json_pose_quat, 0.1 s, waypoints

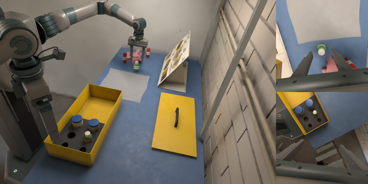R 503 -295 325, 0 0 -100, 84 -54 0, 128. L 511 555 91, 0 0 -100, -100 -8 0, 67. Base. Camera 861 -576 765, -21 75 -63, 94 32 6
{"right": {"position": [0.503, -0.295, 0.325], "rotation": [0.000, 0.877, 0.480, 0.002], "gripper": 0.128}, "left": {"position": [0.511, 0.555, 0.091], "rotation": [0.000, 0.736, -0.677, -0.001], "gripper": 0.067}, "base": [0.000, 0.000, 0.000]}

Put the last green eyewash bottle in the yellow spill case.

{"left": {"position": [0.512, 0.551, 0.057], "rotation": [-0.001, 0.739, -0.674, 0.001]}}
